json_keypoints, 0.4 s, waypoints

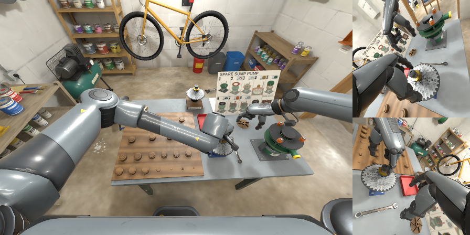R 504 -358 207, 0 -1 -100, 61 80 -1, 50, tips 16 1 124, 28 91 125, 6 44 75, -13 40 66. L 434 -216 178, 0 0 -100, -69 73 0, 50, tips 17 -1 124, 28 -92 125, 6 -44 75, -13 -40 67. Base. Head 0 50. Camera 127 0 706, 64 0 -77, 0 -100 0
{"right": {"points": [504.0, -356.8, 327.3, 482.4, -385.5, 207.6, 524.8, -329.9, 207.0], "thumb": [16.4, 1.2, 123.9], "index": [27.6, 91.2, 125.1], "middle": [5.6, 44.0, 74.7], "ring": [-13.1, 40.3, 66.4]}, "left": {"points": [433.4, -215.9, 297.6, 409.8, -190.4, 177.5, 458.0, -241.4, 177.7], "thumb": [17.0, -1.1, 123.7], "index": [27.7, -91.8, 125.5], "middle": [5.6, -43.9, 74.9], "ring": [-13.1, -40.4, 66.6]}, "base": [0.0, 0.0, 0.000], "head": [-0.001, 0.880]}

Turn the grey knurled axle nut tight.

{"right": {"points": [504.1, -356.8, 327.4, 482.6, -385.5, 207.7, 524.9, -330.1, 207.1], "thumb": [16.6, 1.9, 123.9], "index": [27.5, 91.4, 125.1], "middle": [5.6, 44.0, 74.8], "ring": [-13.2, 40.3, 66.5]}, "left": {"points": [436.6, -223.8, 298.0, 405.5, -210.1, 177.7, 470.1, -237.4, 178.2], "thumb": [17.1, -1.2, 123.8], "index": [27.4, -91.8, 125.5], "middle": [5.6, -43.9, 75.0], "ring": [-13.1, -40.4, 66.7]}, "base": [-0.1, 0.0, 0.001], "head": [-0.003, 0.880]}
